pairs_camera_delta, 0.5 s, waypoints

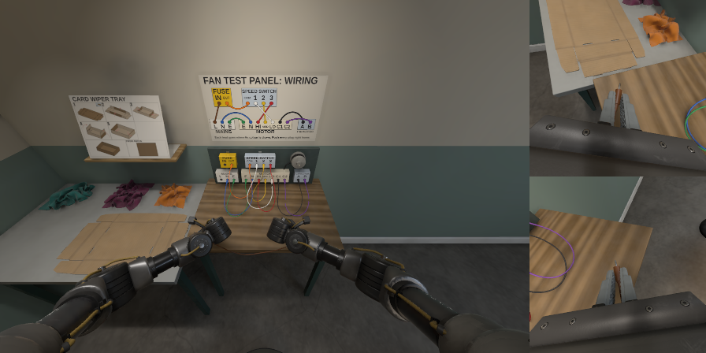R 178 257 786, 61 31 73, 51 55 -66, 11. L -293 258 785, -61 32 73, 50 -56 66, 10. Base. Head 0 40. Camera 1642, 0 -77 -64

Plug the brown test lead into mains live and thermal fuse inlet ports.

R: position x=-22 y=-64 z=-48 rotation rx=-0.1 ry=-22.6 rz=-18.9 grip=-11 | L: position x=+57 y=-67 z=-42 rotation rx=+0.2 ry=+26.2 rz=+22.2 grip=-10 | base forward=+0 left=+0 turn_left=+0.0
